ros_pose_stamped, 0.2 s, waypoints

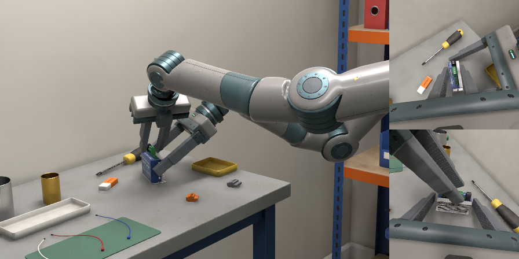R 807 -198 879, 77 26 -58, 31 -95 -1, 102. L 807 -198 924, 19 -58 -79, -95 -31 0, 32. Camera 732 1305 1371, -2 -96 -26, -100 3 -3
right_pose: {position: {x: 0.8071, y: -0.1975, z: 0.8787}, orientation: {x: -0.877, y: -0.140, z: -0.453, w: 0.076}}
right_gripper: {position: 0.1018}
left_pose: {position: {x: 0.8075, y: -0.1981, z: 0.9243}, orientation: {x: 0.767, y: -0.556, z: 0.260, w: 0.187}}
left_gripper: {position: 0.0318}

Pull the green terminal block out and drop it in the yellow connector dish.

right_pose: {position: {x: 0.8104, y: -0.1958, z: 0.8750}, orientation: {x: -0.876, y: -0.139, z: -0.456, w: 0.074}}
right_gripper: {position: 0.0618}
left_pose: {position: {x: 0.8080, y: -0.1991, z: 0.9200}, orientation: {x: 0.766, y: -0.555, z: 0.263, w: 0.188}}
